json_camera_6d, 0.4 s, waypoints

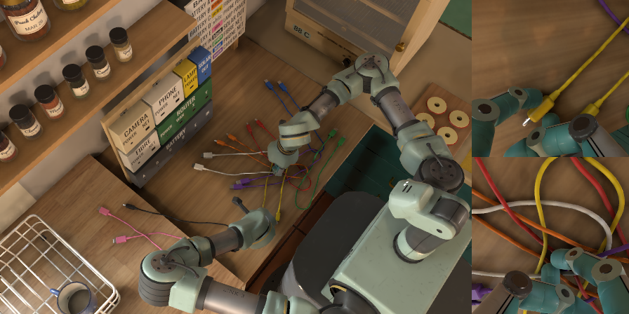R 124 26 1462, -15 38 91, 86 50 -7, 14, tips 0 28 101, 8 4 146, -7 4 146. L 75 192 1377, 11 5 99, 29 -96 2, 26, tips 0 -28 103, 15 -9 147, -15 -8 147. Base. Camera 1333, 2 -45 -89
{"right": {"position": [0.124, 0.026, 1.462], "rotation": [0.486, -0.776, 0.402, 0.861, 0.503, -0.071], "gripper": 0.014, "thumb": [0.000, 0.028, 0.101], "index": [0.008, 0.004, 0.146], "middle": [-0.007, 0.004, 0.146]}, "left": {"position": [0.075, 0.192, 1.377], "rotation": [-0.951, -0.287, 0.118, 0.290, -0.957, 0.016], "gripper": 0.026, "thumb": [0.000, -0.028, 0.103], "index": [0.015, -0.009, 0.147], "middle": [-0.015, -0.008, 0.147]}, "base": [0.000, 0.000, 0.000]}

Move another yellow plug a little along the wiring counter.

{"right": {"position": [0.124, 0.027, 1.464], "rotation": [0.487, -0.776, 0.401, 0.861, 0.503, -0.071], "gripper": 0.016, "thumb": [0.000, 0.028, 0.100], "index": [0.009, 0.005, 0.147], "middle": [-0.008, 0.005, 0.147]}, "left": {"position": [0.074, 0.190, 1.373], "rotation": [-0.951, -0.285, 0.116, 0.289, -0.957, 0.017], "gripper": 0.029, "thumb": [0.000, -0.028, 0.102], "index": [0.016, -0.011, 0.148], "middle": [-0.015, -0.012, 0.148]}, "base": [0.000, 0.000, 0.000]}
